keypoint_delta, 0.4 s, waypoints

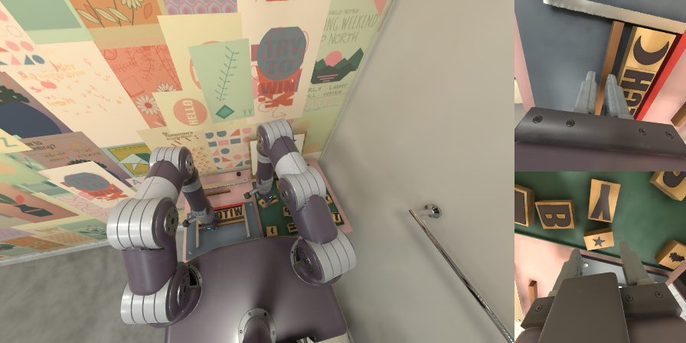R 33 830 405, 1 100 -1, 64 -1 -77, 58. L -217 847 274, 0 100 0, -20 0 98, 17. Base. Head -12 54. Camera 899, 0 81 58, 100 0 0

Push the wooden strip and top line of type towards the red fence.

R502500500499500500499500500 L543523496500500499500499499
